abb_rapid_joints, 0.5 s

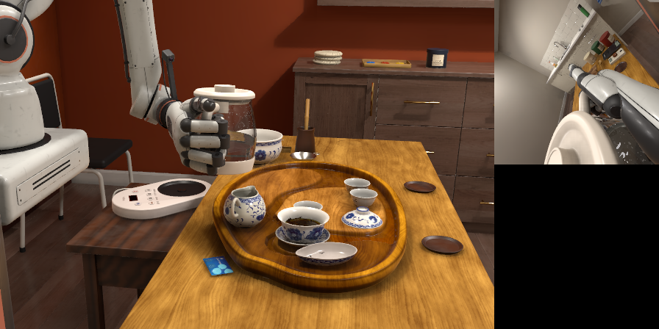R joints 28 41 131 136 -101 120, 220 -413 252, -9 -100 -4, -98 10 -19, 0, tips 92 135 113, 31 60 82, 7 66 84, -18 76 95, -41 66 99. Torso joints 583. Camera -830 -568 517, 94 14 -30, 15 -99 1
MoveAbsJ [28.1,41.3,130.7,135.8,-100.5,120.4], vmax, fine, tool0;
g_MoveTo 0.0;
Set_thumb [92.5,135.3,113.0];
Set_index [31.1,59.6,81.5];
Set_middle [7.0,66.3,84.4];
Set_ring [-17.8,75.7,95.3];
Set_little [-41.0,65.8,99.4];
Set_torso [582.8];

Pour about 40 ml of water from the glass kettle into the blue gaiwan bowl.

MoveAbsJ [15.6,43.7,119.9,144.4,-101.6,115.1], vmax, fine, tool0;
Set_thumb [91.8,135.6,112.8];
Set_index [32.0,62.6,80.5];
Set_middle [7.0,66.9,83.5];
Set_ring [-17.8,75.6,93.6];
Set_little [-41.1,65.8,98.7];
